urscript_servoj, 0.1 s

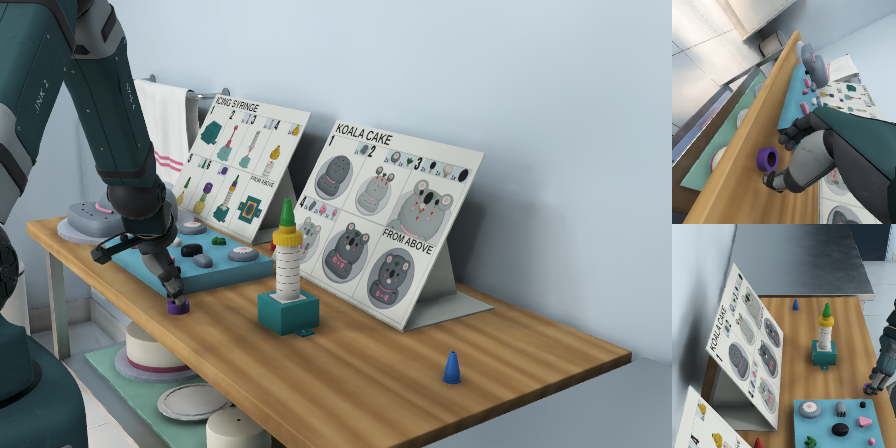R joints -42 39 109 -11 -34, 503 393 832, 36 -13 -93, 36 93 1, 46, tips 15 16 124, 21 78 125, 4 77 125. Torso joints 587. Base. Camera -116 -687 1285, 64 72 -27, 75 -66 1
servoj([-0.7352, 0.6773, 1.9097, -0.1926, -0.5927])
rq_move(132)
set_thumb([0.015, 0.016, 0.124])
set_index([0.021, 0.078, 0.125])
set_middle([0.004, 0.077, 0.125])
set_torso([0.587])
set_base([0.000, 0.000, 0.0000])

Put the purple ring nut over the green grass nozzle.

servoj([-0.7389, 0.7061, 1.9163, -0.2398, -0.6451])
rq_move(133)
set_thumb([0.015, 0.017, 0.124])
